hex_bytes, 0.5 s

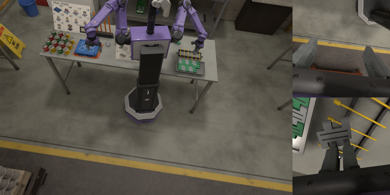R 634 1411 1423, 0 100 1, -47 -1 88, 13. L -355 1169 1133, 0 100 0, 99 0 -17, 94. Base. Camera 1525, 6 86 50, 100 -7 0

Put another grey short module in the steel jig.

99325C8007ED7FBBD3FFB800800800800800800000800800800
